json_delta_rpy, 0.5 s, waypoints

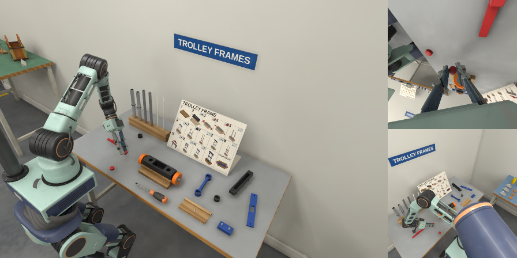R 389 62 60, -26 -63 -73, 90 11 -41, 23. Base. Camera -267 -770 974, 69 41 -60, 54 -84 6

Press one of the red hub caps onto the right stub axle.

{"arm": {"position": {"x": 24.9, "y": -73.2, "z": -14.3}, "rotation": {"roll": -19.7, "pitch": -10.1, "yaw": 1.6}, "grip": 0.08}}
